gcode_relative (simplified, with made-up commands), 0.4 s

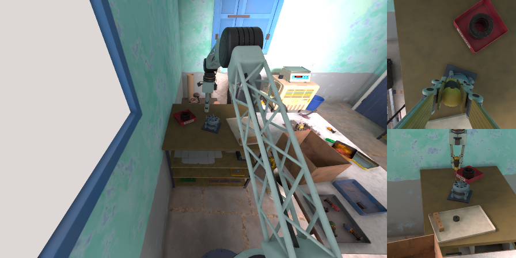R 1035 111 224, 0 0 -100, 98 -20 0, 29. Base. Camera 64 211 837, 75 1 -66, 1 -100 0

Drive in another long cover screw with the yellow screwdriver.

G91 G1 X-0.6 Y0.1 Z-0.4 A0.0 B0.0 C35.4 S0.0
